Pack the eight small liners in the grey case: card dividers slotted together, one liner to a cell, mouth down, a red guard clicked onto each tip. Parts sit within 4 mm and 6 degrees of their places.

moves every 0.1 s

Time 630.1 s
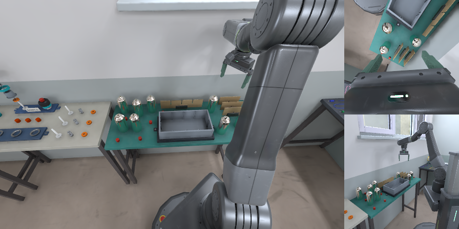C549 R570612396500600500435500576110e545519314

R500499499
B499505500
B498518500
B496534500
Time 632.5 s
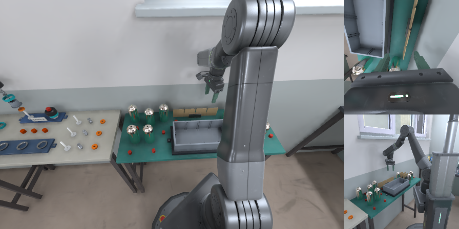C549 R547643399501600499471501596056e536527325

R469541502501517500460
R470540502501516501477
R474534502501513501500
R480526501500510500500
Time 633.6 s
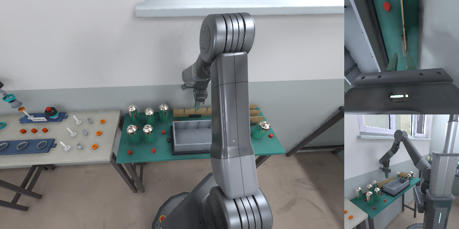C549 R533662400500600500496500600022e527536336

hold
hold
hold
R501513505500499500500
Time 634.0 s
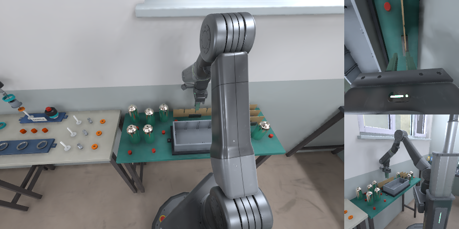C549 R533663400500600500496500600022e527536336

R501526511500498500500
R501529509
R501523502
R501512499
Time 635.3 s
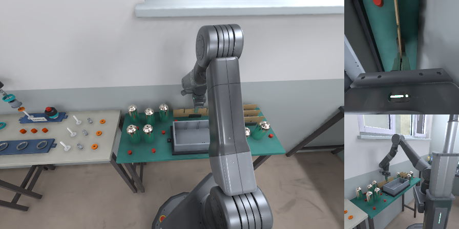C549 R534674403500600500495500600003e527544344

R500485499
R500471497
R500463486
R500462474500500499500
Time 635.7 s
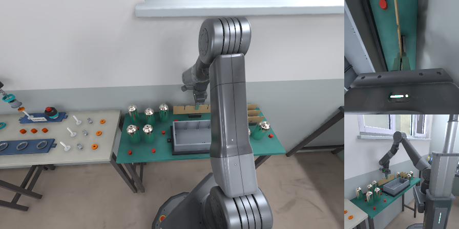C549 R534664401500600500495500600003e527537337

R500467466
R500475459499500499500
R500483455499499499500
R501489452500499499500
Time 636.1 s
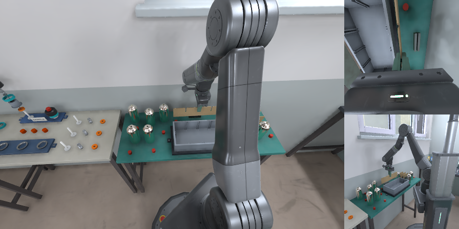C549 R533653386501600500494500600003e528525322

R501495450500500499500
R501499451
R501501459499500499500
R501501469
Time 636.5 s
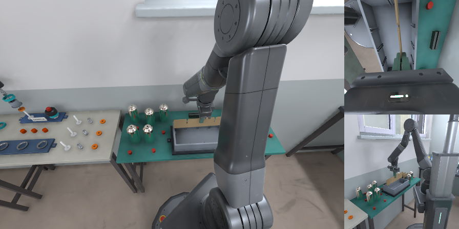C549 R534652364503600501494500600003e528518310

R500500483500500499500
hold
hold
hold
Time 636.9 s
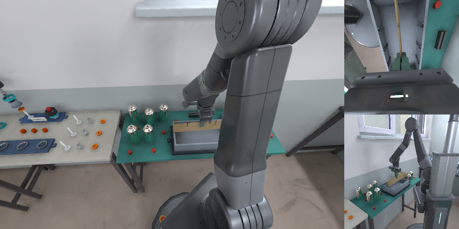C549 R534652359504600500494500600003e528517307

hold
hold
R503503500
R505506500
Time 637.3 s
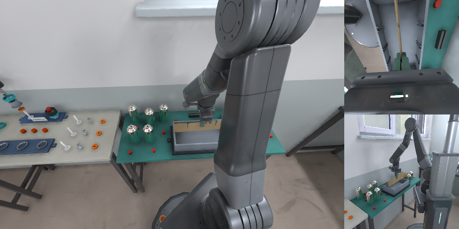C549 R534653360504600500494500600003e528517308

R504507500
R501507499
R499506499
R498505499500501499500
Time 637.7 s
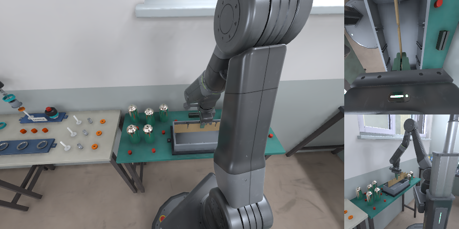C549 R534655360502600500494500600003e528518311

R499506499500501500500
R501508499500500502500
R503511499
R503515499
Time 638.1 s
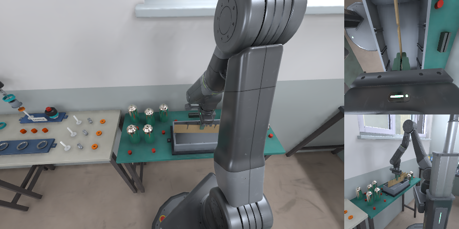C549 R534659360498600500495500600003e529520313

R501519499
R500522499
R501523499
R501523499
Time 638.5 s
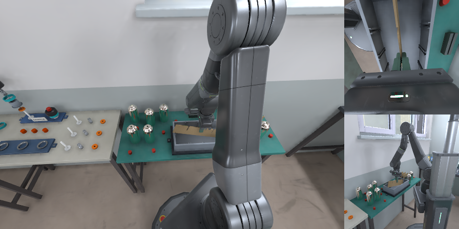C549 R535665361499600500495500600003e528524321

R500527499
R500531499
R501499502500500500500
hold
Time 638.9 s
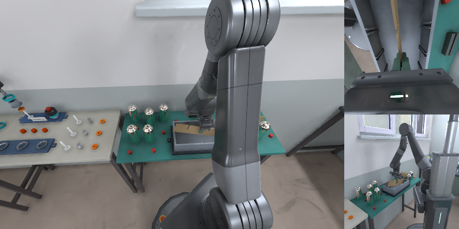C549 R535666361500600501495499600003e527525321

hold
hold
hold
R500492498500500496500
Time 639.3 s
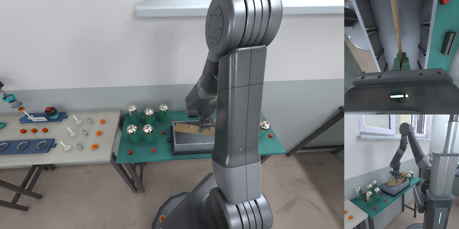C549 R535666360501600501495499600003e527524321

R500486497500500491500
R500483497500500487500
R502483498500500485500
R505484500501500486500
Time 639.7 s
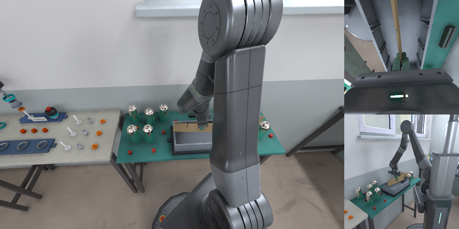C549 R535659360521598501495500600003e523521315

R507487500501500488500
R508493500501500493500
R507497500500500497500
hold
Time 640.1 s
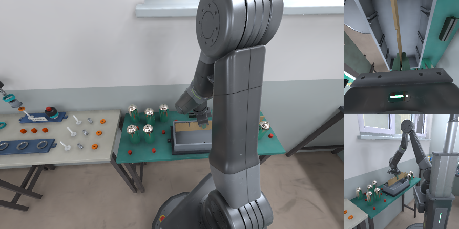C549 R538656360530595501495500600003e522521313

hold
hold
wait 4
R501508499
R501514499
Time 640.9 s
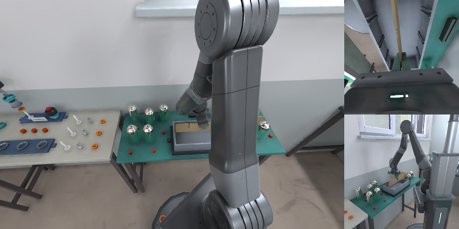C549 R538659360530595501495500600003e521521315

R499511499
R498505499
R499504499501500502500
R501506500500500504500
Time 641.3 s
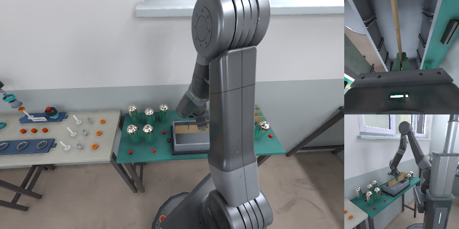C549 R538661360529596502495500600003e520523318

R501510500
R501513499
R501516499
R501519499
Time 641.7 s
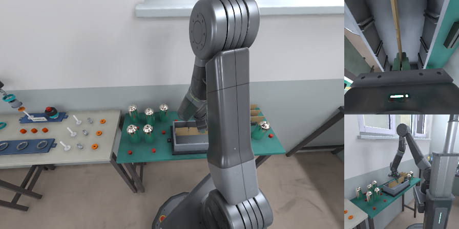C549 R538668360527596501495500600003e520527323

R500521499
R500521499
R500518499
R501513499
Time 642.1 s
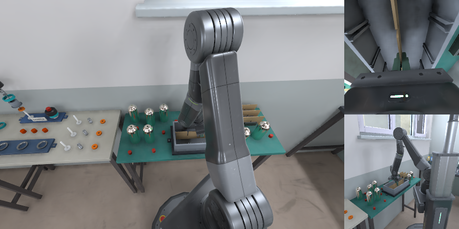C549 R538677360527596501495500600003e518533330

R501509499
R501506499
R500507499
hold
hold
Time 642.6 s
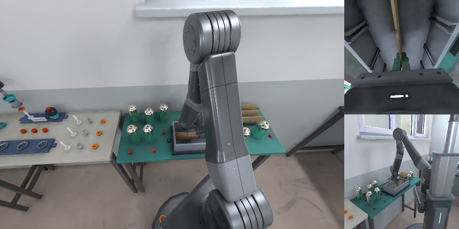C549 R538678360527596502495500600003e517534332

R501500500500500500500
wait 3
R500500499500500500519
hold
hold
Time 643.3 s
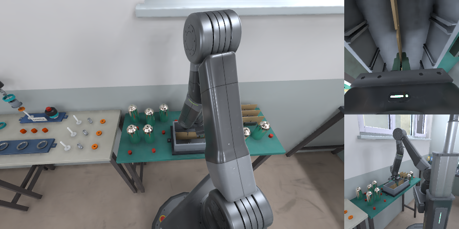C549 R538678360527596501494500600003e517534332

hold
hold
hold
hold
R501490499
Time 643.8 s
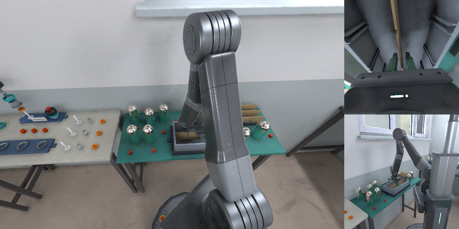C549 R538678360527596501495500600022e517534332

R501477499
R502463499500500501500
R505453501
R519459506500500502500
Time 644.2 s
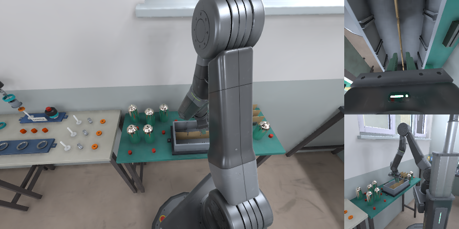C549 R539663360526597502494500600022e522524319

R536475512499500504500
R547490517499500505500
R550499518500500505500
R551505517500500505500
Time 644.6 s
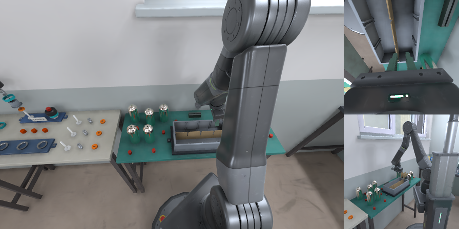C549 R557656367518598501494500600022e535521318

R551507517500500504500
R550507517500500504500
R550507517500500504500
R550507517500500505500
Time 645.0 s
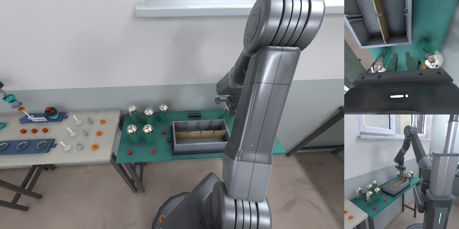C549 R580660375511599500495500600022e549527325

R550507517500500505500
R550507517500500504500
R549507517500500504500
R543505514500500504500
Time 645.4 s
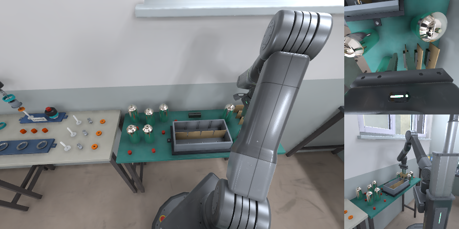C549 R602663383503600500495500600022e564536332

R536504511500500503500
R522502507
R508500502
R500499499
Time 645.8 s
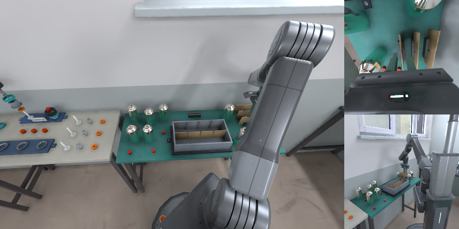C549 R612665387500600500495500600022e571541335

hold
hold
hold
R500511499500500501500
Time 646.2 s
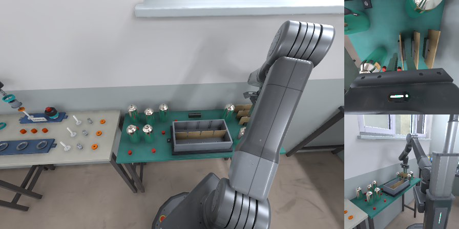C549 R612665387500600500495500600022e571541335

R500523499
R500524499
R500517499
R499509498
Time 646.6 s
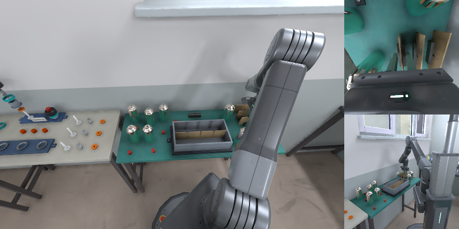C549 R612674387499600499495500600022e573546339

hold
R500499499
R500499499500500500478
R500499499
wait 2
